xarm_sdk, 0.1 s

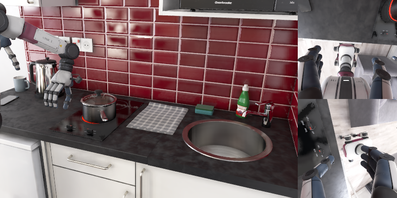R 448 -277 154, -42 0 -91, -91 6 42, 70, tips 0 -44 145, 23 43 147, 0 43 147, -23 43 147. L 460 11 295, 0 0 -100, 0 -100 0, 126, tips 0 76 145, 23 -74 147, 0 -74 147, -23 -74 147. Camera -440 -1010 587, 88 32 -35, 35 -94 2
right.set_servo_cartesian([447.9, -277.4, 154.0, 155.1, -1.5, -93.1])
right.set_gripper_position(470)
right.move_thumb(0.0, -44.3, 145.1)
right.move_index(23.0, 42.9, 146.9)
right.move_middle(0.0, 43.1, 147.0)
right.move_ring(-23.0, 43.0, 146.8)
left.set_servo_cartesian([460.1, 10.9, 295.4, 180.0, 0.0, 0.0])
left.set_gripper_position(850)
left.move_thumb(0.0, 75.7, 144.9)
left.move_index(23.0, -74.0, 146.6)
left.move_middle(0.0, -74.0, 146.6)
left.move_ring(-23.0, -74.0, 146.6)

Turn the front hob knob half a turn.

finish()
